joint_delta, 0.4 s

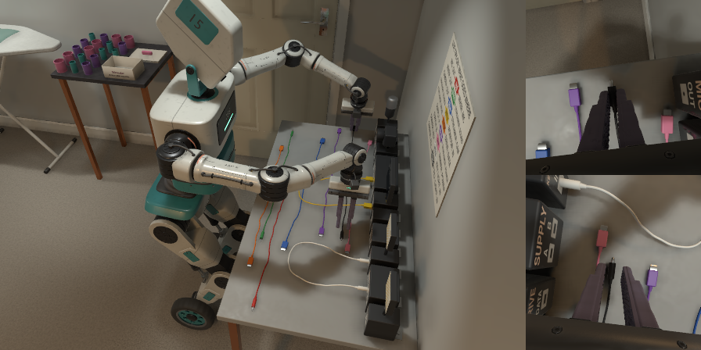R joints 88 9 -95 57 -100 97 -42, 572 -133 60, 0 -29 -96, -100 0 0, 23. L joints 100 42 -123 62 -87 76 -71, 572 459 41, 0 29 -96, 100 0 0, 11. Torso joints 284. Base. Camera 535 -1110 1159, -18 72 -68, 98 22 -2

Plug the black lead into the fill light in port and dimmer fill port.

R491495496491496492498500 L500499499500500501501489 B500500500
